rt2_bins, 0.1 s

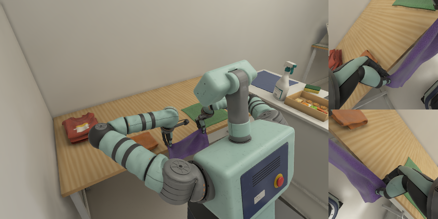R 412 -151 848, -31 2 -95, 95 -7 -31, 0, tips 13 28 105, 18 40 105, 3 42 106. L 427 54 853, -32 2 -95, -95 7 32, 0, tips 13 -31 105, 17 -43 105, 4 -39 106. Base. Camera -162 439 1523, 71 -44 -55, -55 -83 -4

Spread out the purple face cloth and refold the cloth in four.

0 136 128 123 128 130 128 255 128 128 128 128 128 128 128 128 128 136 127 122 128 130 127 255 128 128 128 128 128 128 128 128 128 128 128 128
